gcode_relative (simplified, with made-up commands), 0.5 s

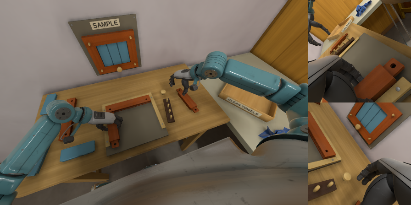R 444 -268 973, 0 0 -100, 94 35 0, 66, tips 15 6 124, 21 87 126, 4 87 125. L 380 98 895, 2 -1 -100, 1 100 -1, 39, tips 16 -18 124, 20 -72 125, 4 -72 125. Base. Camera 119 -24 1403, 54 -19 -82, -33 -94 0

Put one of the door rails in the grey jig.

T1 G91 G1 X0.0 Y0.0 Z0.0 A0.0 B0.0 C0.0 S66.9
T2 G91 G1 X17.9 Y0.1 Z0.2 A0.0 B0.0 C-0.6 S23.9
T2 M100 (thumb) -1.0 0.6 0.0
